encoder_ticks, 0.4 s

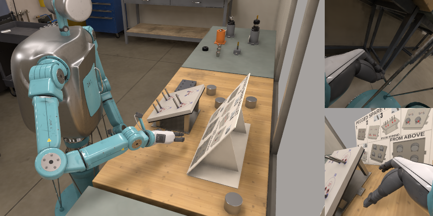R joints 14 51 -27 113 55 -29 65, 483 -174 917, 13 84 -53, 98 -19 -6, 96, tips 15 -12 123, 21 106 124, 4 106 125. L joints 11 11 -62 46 133 -33 -64, 180 -39 589, -53 -68 -51, -83 54 13, 0, tips 12 -39 124, 21 -45 124, 4 -55 126. Torso joints 322. Base. Camera 493 -1077 1620, -3 84 -53, 100 2 -3
2209,2629,1736,3337,2669,1713,2789,96,15,-12,123,21,106,124,4,106,125,2170,2176,1338,2577,3557,1674,1325,0,12,-39,124,21,-45,124,4,-55,126,322,0,0,2048

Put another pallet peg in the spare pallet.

2208,2630,1737,3338,2669,1712,2790,96,15,-12,123,21,106,124,4,106,125,2163,2336,1324,2858,3560,1708,1371,0,15,-46,122,21,-46,124,5,-50,124,322,0,0,2048
